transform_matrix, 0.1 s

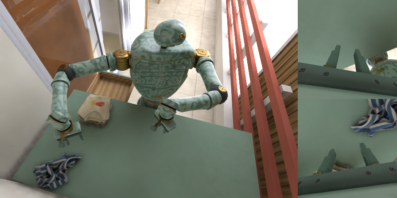R 496 -494 989, 9 2 -100, 31 -95 1, 61. L 481 -35 1051, 0 0 -100, -87 -49 0, 36. Base. Camera 821 -174 1811, -57 9 -82, 8 100 5
right matrix: 0.946 0.311 0.093 0.496 0.311 -0.950 0.018 -0.494 0.094 0.011 -0.996 0.989; gripper: 0.061
left matrix: 0.490 -0.872 -0.001 0.481 -0.872 -0.490 0.004 -0.035 -0.004 -0.001 -1.000 1.051; gripper: 0.036
base: 0.000 0.000 0.000

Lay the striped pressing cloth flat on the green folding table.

right matrix: 0.981 0.164 0.105 0.494 0.164 -0.986 0.005 -0.516 0.105 0.012 -0.994 0.975
